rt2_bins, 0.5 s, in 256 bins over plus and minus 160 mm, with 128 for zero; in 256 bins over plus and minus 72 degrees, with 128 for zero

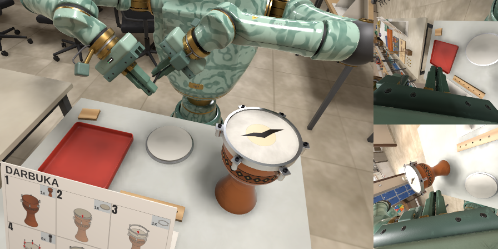R 478 -61 383, 1 72 -70, 0 -70 -72, 5. L 397 -68 376, 0 -71 -71, 1 71 -71, 4. Base. Camera 894 113 732, -68 -13 -72, -24 97 5

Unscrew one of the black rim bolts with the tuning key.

0 128 128 128 128 128 128 201 128 128 128 128 128 128 255 128 128 128
